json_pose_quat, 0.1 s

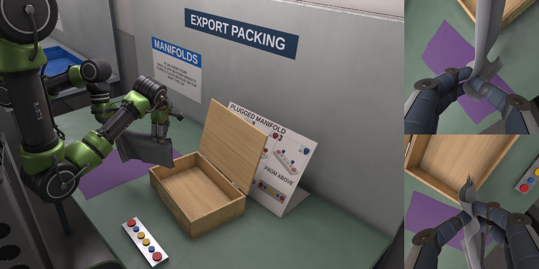R 407 -28 272, 0 8 -100, -70 -71 -6, 0, tips 0 -7 145, 12 9 146, -12 8 147. L 289 88 272, 37 19 -91, -58 -72 -38, 0, tips 0 6 144, 12 -6 146, -12 -7 146. Base. Camera 117 -902 871, 38 75 -54, 89 -45 1
{"right": {"position": [0.407, -0.028, 0.272], "rotation": [0.037, -0.925, 0.377, 0.017], "gripper": 0.000, "thumb": [0.000, -0.007, 0.145], "index": [0.012, 0.009, 0.146], "middle": [-0.012, 0.008, 0.147]}, "left": {"position": [0.289, 0.088, 0.272], "rotation": [0.155, -0.916, 0.342, -0.143], "gripper": 0.000, "thumb": [0.000, 0.006, 0.144], "index": [0.012, -0.006, 0.146], "middle": [-0.012, -0.007, 0.146]}, "base": [0.000, 0.000, 0.000]}

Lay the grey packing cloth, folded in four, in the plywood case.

{"right": {"position": [0.386, -0.077, 0.271], "rotation": [0.065, -0.897, 0.436, 0.021], "thumb": [0.000, 0.017, 0.132], "index": [0.012, -0.010, 0.137], "middle": [-0.012, -0.012, 0.137]}, "left": {"position": [0.296, 0.064, 0.271], "rotation": [0.137, -0.887, 0.403, -0.179], "thumb": [0.000, -0.016, 0.132], "index": [0.012, 0.011, 0.138], "middle": [-0.012, 0.010, 0.138]}}
